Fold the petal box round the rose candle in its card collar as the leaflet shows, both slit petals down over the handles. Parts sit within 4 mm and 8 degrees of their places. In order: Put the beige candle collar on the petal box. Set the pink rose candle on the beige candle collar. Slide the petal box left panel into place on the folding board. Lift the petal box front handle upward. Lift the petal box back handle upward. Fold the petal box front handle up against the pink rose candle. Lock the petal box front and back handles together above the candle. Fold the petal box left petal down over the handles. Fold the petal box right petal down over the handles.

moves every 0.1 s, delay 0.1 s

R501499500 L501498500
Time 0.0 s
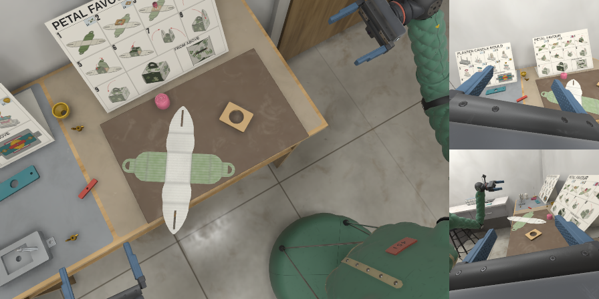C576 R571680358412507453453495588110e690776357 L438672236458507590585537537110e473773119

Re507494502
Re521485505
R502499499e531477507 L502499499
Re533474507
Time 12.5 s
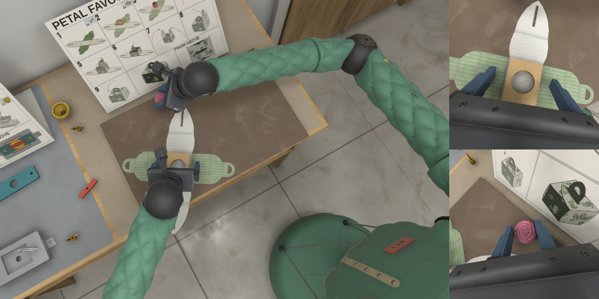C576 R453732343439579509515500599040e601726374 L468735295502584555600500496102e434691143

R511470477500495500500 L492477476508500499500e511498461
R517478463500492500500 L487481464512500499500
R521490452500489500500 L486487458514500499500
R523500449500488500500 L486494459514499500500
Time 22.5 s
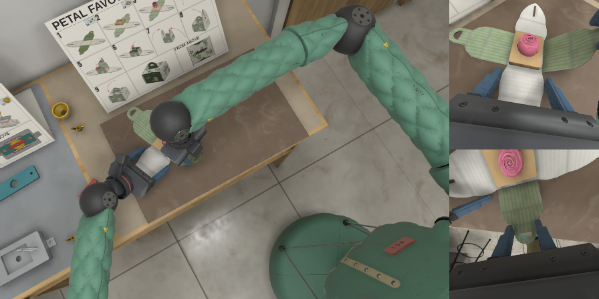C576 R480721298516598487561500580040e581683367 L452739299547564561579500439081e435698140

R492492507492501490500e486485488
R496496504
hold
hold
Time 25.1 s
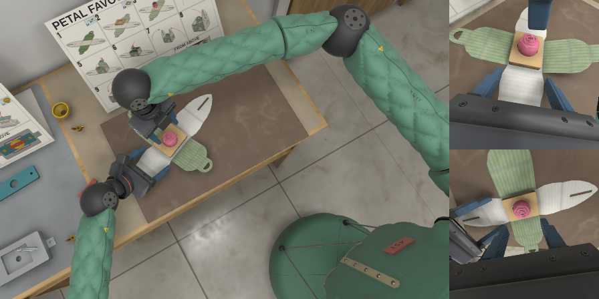C576 R459721315516598487562500579060e573673360 L452739299547564561579500439081e435698139

R460519530506500508500
R459519530507500508500
R464521527506500508500
R471524521505500506500
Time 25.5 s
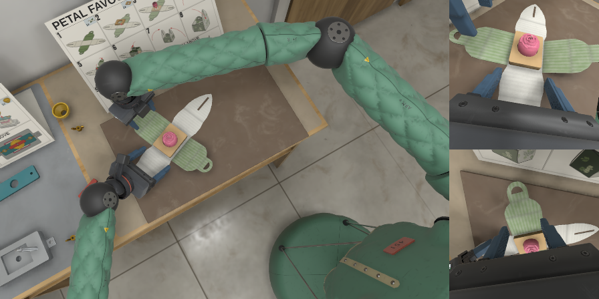C576 R442729327506600495562500579060e565676354 L452739299547563561579500439081e435698139

R480526516504500505500
R489523508
R496517505
R499509501
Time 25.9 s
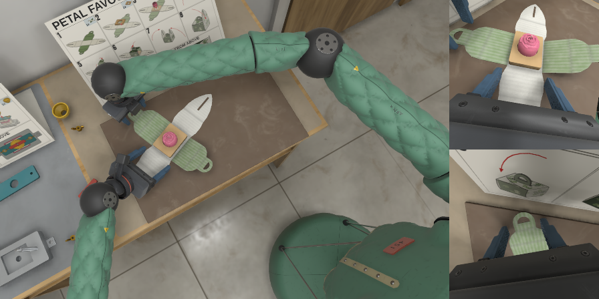C576 R435740333501600499562500579060e561681350 L452739299547563561579500439081e435698139

R501503500
R501501499500500501500
hold
hold
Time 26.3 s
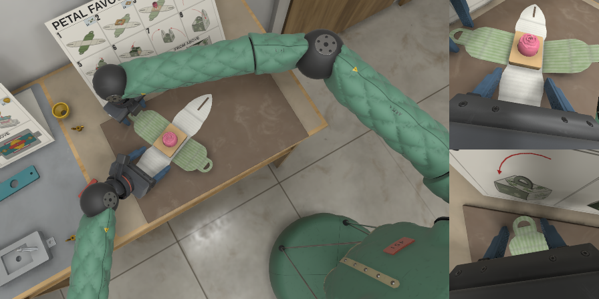C576 R434741333500600500562500579060e560683350 L452739299547564561579500439081e435698139

R501500500500500500474
hold
hold
hold
R502499499
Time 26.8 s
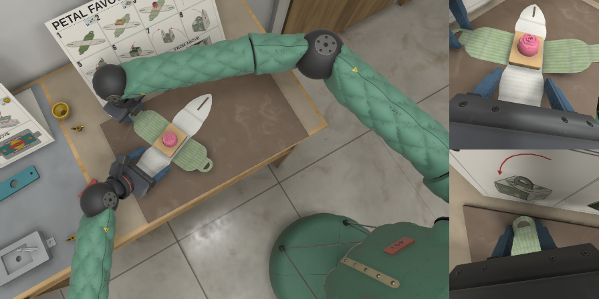C576 R434741333500600500562500579040e560683350 L452739299547564561579500439081e435698139

R502492499502500503500
R503483498505500507490
R506474497507500510500
R508471495508500511500
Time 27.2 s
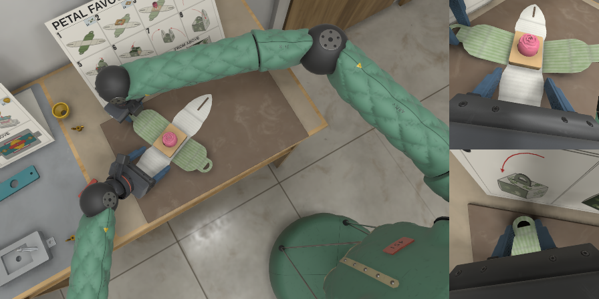C576 R434737333494600505562500579040e563680352 L452739299547563561579500439081e435698139

R511471492509500511500
R513472490509499512500
R515475489509499512500
R517477487509499512500
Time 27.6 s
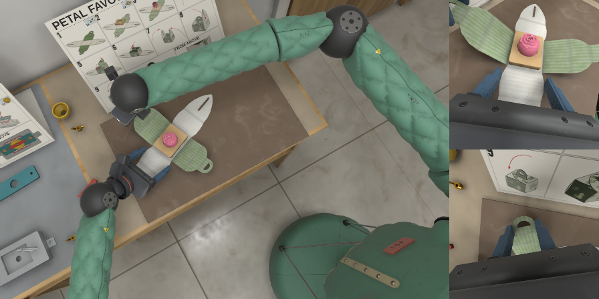C576 R438726330477596518562500579040e571671358 L452739299547564561579500439081e435698139

R519481486509499511500
R520484485508500511500
R522487483509500511500
R522491483508500511500
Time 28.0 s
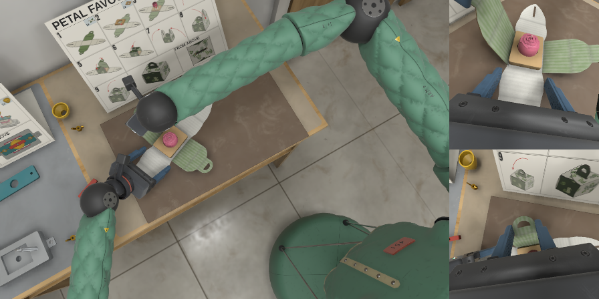C576 R445719325461587530562500578040e580663363 L452739299547564561579500439081e435698139

R523494482508499511500
R522498483508499510500
R520500485507499509500e505497502
R515502488506500507500
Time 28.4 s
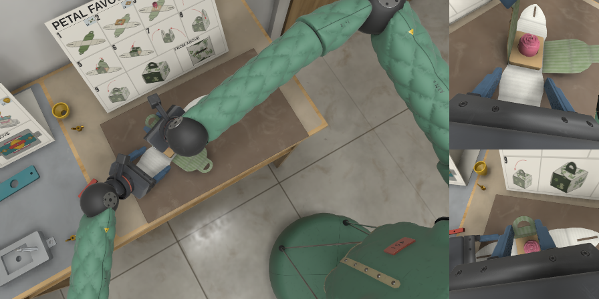C576 R454716318448575540562500579040e586659366 L452739299547564561579500439081e435698139

R509502493503500504500
hold
R501501500
hold
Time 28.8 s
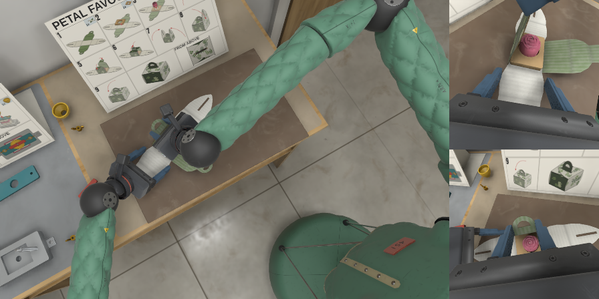C576 R457716316445571543562500579040e588657367 L452739299547564561579500439081e435698139

R501498500500500500500
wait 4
R502499500500500500540
R502499500500500500540
R502499500500500500540
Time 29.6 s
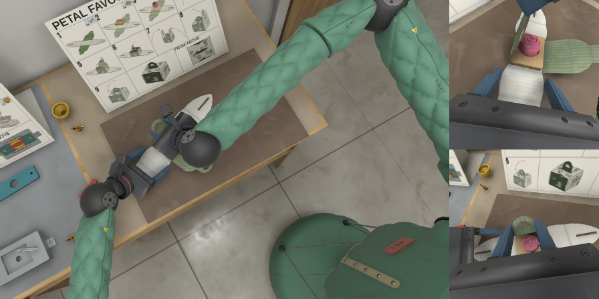C576 R457716316445571544562500579040e588657366 L452739299547564561579500439081e435698139

R501499500500500500540
R501498500500500500540
R501498500500500500528
hold
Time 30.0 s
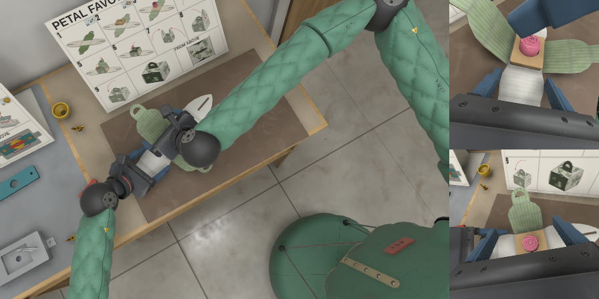C576 R457717316445571543561500579103e588657367 L452739299547564561579500439081e435698139

hold
R503499499500498501500
R510501499500492501500
R517503500500486501500
R522504500501482501500
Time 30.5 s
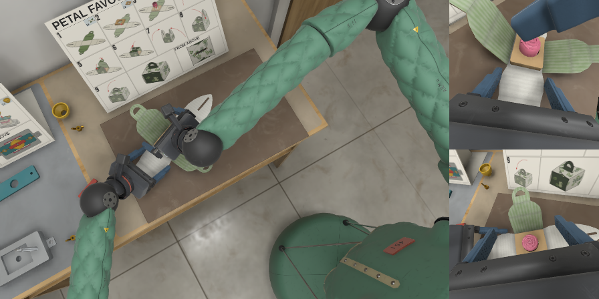C576 R458717316442571541558500581110e590658368 L452739299547563561579500439081e435698140

R524504499501480500500e532509519
R524503498501480500500e532507517
R524502499501480501500e534509517
R525503499501480501500e534510516
